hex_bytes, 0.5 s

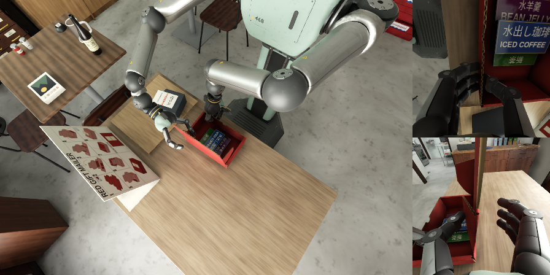R -130 731 282, 73 34 -59, -63 -2 -78, 60, tips 0 -40 145, 23 38 147, 0 38 147, -23 38 146. L -20 835 428, -8 99 -10, -62 -13 -77, 0, tips 0 6 143, 23 -10 146, 0 -9 145, -23 -8 146. Base. Camera 894, -6 93 36, 100 6 0

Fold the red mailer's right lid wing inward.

97577177982B81C2178A0800800800800800800800800800800800800800800800800800800FFF800800800800800800800800800800800800800800800
